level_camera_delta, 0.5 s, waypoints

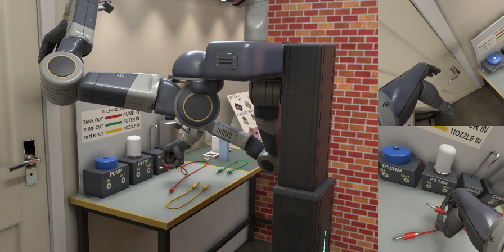R -79 472 1606, -21 94 -28, -74 4 67, 3, tips 18 34 106, 18 59 108, 6 45 64, -10 42 57, -22 42 52. L -348 57 1207, 0 100 0, 84 0 -55, 96, tips 15 12 123, 21 -106 124, 4 -106 125, -13 -107 122, -28 -104 102. Base. Camera 534, 0 18 98, 100 -1 0

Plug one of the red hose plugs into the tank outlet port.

R537497557498543498497t500502498i500496498m500500500r500500500l501499501 L500500500500500500500 B500500500
